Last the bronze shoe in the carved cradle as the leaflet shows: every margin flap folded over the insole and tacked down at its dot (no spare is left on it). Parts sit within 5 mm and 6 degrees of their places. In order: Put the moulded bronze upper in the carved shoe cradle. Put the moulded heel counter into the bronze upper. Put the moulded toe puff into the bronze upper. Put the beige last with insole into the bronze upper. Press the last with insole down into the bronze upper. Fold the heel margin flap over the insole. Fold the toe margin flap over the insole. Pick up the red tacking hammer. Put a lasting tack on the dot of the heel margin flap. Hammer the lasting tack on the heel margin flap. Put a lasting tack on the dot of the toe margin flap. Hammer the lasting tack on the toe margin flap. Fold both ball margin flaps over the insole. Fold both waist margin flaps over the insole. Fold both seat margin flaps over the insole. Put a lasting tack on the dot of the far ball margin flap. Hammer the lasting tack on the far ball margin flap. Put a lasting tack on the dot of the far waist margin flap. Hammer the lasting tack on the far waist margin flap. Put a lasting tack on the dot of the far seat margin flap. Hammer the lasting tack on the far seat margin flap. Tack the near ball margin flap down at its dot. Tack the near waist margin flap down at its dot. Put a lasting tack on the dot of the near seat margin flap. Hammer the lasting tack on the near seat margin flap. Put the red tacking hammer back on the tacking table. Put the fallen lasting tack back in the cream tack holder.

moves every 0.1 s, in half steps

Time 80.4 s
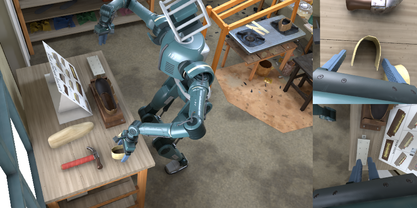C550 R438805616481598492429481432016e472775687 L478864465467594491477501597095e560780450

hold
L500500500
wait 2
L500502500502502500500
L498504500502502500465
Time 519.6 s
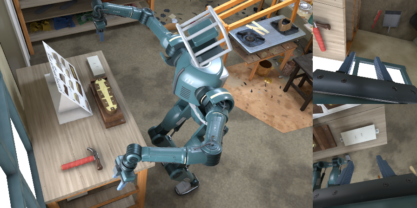C550 R434810637500600501461499592060e503780653 L478820400469594487538500408051e570766410

hold
hold
hold
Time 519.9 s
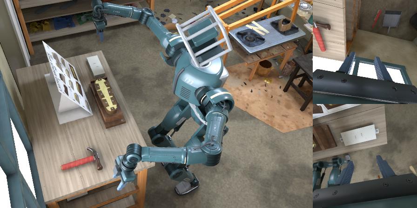C550 R434810637500600501461499592060e503780653 L478820400469594487538500408051e570766410

done
